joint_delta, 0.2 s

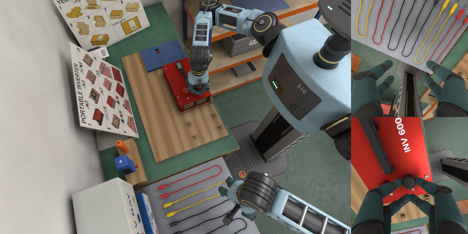R joints 52 68 -51 136 -97 102 79, 344 -232 102, -1 0 -100, -95 30 1, 20, tips 16 -19 130, 19 17 131, -19 6 126, -19 -4 126. L joints 110 63 -99 116 -78 94 -12, 419 242 183, 0 0 -100, 43 -90 0, 66, tips 18 41 131, 19 -41 131, -19 -41 131, -19 41 131. Torso joints 681. Base. Camera 578 235 896, -10 -43 -90, -93 36 -6

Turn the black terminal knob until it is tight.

R500499500500500501510500t500498500i500502500m500502500r500498500 L500500500500500500500501t500501500i500500500m500500500r500500500 B500500500
